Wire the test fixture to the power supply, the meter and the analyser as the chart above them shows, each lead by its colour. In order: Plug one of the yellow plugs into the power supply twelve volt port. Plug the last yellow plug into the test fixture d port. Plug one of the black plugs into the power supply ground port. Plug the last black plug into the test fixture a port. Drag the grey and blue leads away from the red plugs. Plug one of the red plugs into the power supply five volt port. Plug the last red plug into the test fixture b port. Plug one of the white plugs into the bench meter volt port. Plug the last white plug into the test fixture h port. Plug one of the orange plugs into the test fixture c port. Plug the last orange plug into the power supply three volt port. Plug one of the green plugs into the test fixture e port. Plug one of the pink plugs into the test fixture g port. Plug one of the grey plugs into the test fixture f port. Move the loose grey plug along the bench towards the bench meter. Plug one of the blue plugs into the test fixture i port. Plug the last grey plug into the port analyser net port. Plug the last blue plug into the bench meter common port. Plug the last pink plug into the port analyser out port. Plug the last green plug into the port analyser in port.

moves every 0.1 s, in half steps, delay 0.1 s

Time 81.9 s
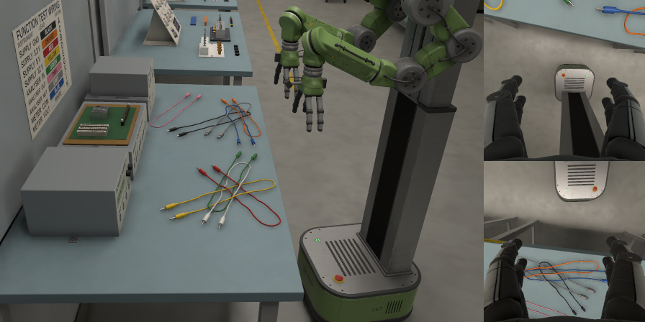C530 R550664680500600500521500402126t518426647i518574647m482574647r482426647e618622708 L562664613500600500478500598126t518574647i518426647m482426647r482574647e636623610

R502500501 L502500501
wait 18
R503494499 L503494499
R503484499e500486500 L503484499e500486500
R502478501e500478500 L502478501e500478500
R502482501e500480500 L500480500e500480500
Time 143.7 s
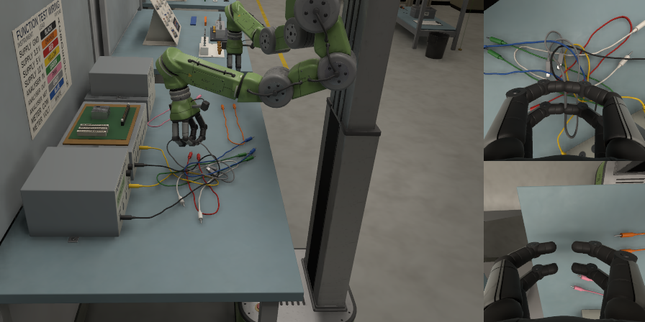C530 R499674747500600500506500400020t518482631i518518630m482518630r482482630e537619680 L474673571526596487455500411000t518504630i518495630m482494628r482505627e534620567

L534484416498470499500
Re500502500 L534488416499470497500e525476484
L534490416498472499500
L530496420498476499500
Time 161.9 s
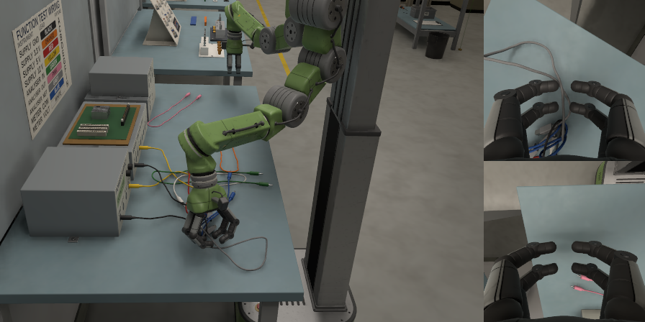C530 R499674747500600500506500400020t518482631i518518630m482518630r482482630e537619680 L493688477516596476415501448016t518516631i518484630m482484630r482516630e536627548

hold
hold
L503500499t500495500i500505500m500505500r500495500
L503502499
Lm500505500r500495500
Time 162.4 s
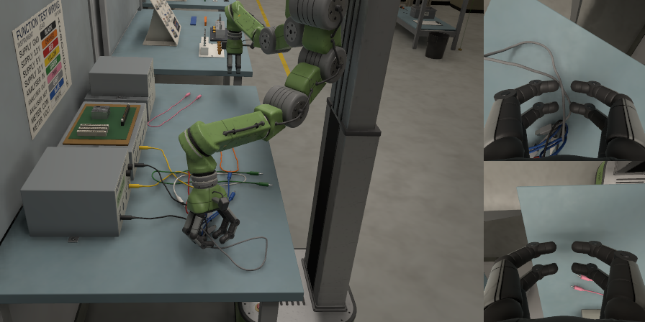C530 R499674747500600500506500400020t518482631i518518630m482518630r482482630e537619680 L493688477516596476415501448014t518515631i518485630m482485630r482515630e536627548

Lt500496500i500505500m500505500r500495500
Li500505500m500505500r500495500
Lt500496500i500505500m500505500r500495500
Lt500496500i500505500m500505500r500495500
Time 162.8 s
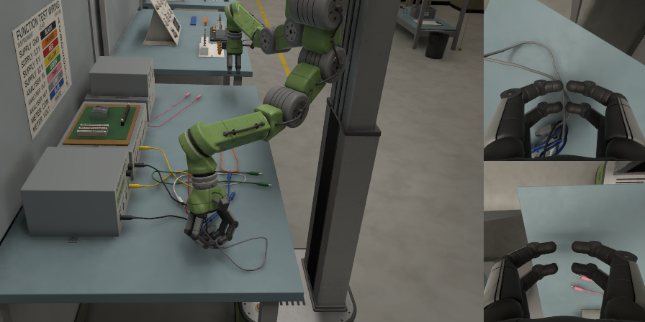C530 R499674747500600500506500400020t518482631i518518630m482518630r482482630e537619680 L493688477516596476415501448002t518509631i518491630m482491631r482509631e536627548

L500498500t500496499i500505500m500506499r500494499
L500484500t500495500i500505500m500502499r500498499
L503468499t500495499i500506499
L503456499t500494499
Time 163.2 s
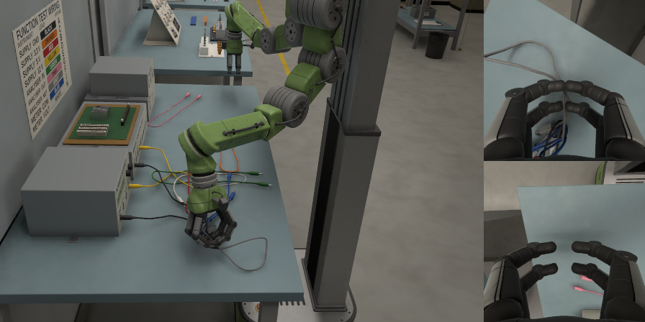C530 R499674747500600500506500400020t518482631i518518630m482518630r482482630e537619680 L493687477516596476415501448000t518507632i518494632m482492632r482508633e536627548

L502452497t500497497i500506496m500506497r500494497
L500448496t500490491i500516488m500516489r500484489
L503446495500500500500t500483485i500526478m500526480r500474480
L503446495t500478481i500532470m500532471r500468471
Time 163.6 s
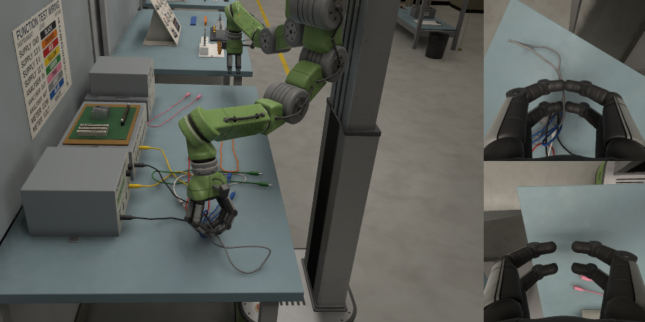C530 R499674747500600500506500400020t518482631i518518630m482518630r482482630e537619680 L493678476516596475415501448000t518505632i518495632m482492632r482508631e536624547

L501446494t500478481r500469473
L501450494i500531471m500529475r500472476
L501456494m500528476
L502472497
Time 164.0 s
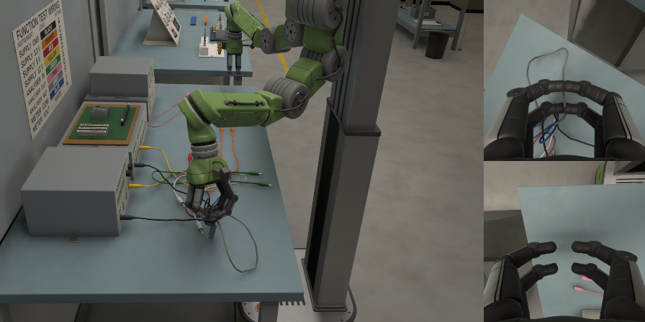C530 R499674747500600500506500400020t518482631i518518630m482518630r482482630e537619680 L493666475516596475415500448000t518504631i518495631m482496629r482504629e535619546

hold
hold
L502500501
hold
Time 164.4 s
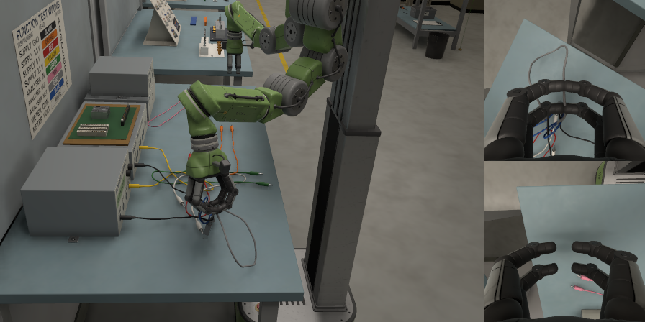C530 R499674747500600500506500400020t518482631i518518630m482518630r482482630e537619680 L493663475516596475415501448000t518504631i518495631m482495629r482505629e535618545

hold
hold
hold
hold
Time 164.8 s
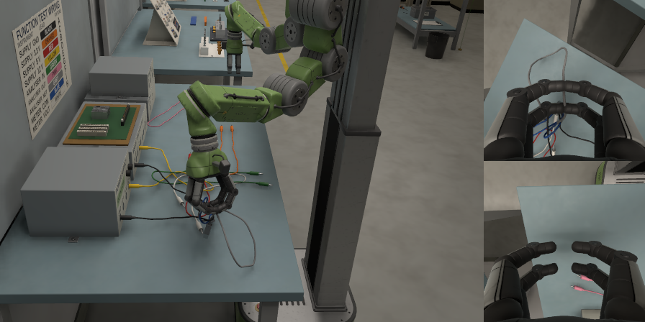C530 R499674747500600500506500400020t518482631i518518630m482518630r482482630e537619680 L493663475516596475415501448000t518504631i518495631m482495629r482505629e535618545

hold
hold
hold
hold
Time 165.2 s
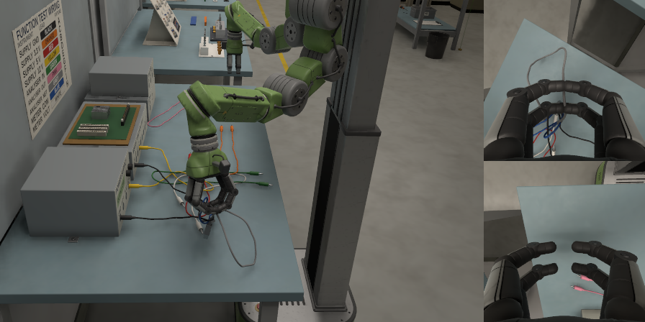C530 R499674747500600500506500400020t518482631i518518630m482518630r482482630e537619680 L493663475516596475415501448000t518504631i518495631m482495629r482505629e535618545

hold
hold
hold
hold
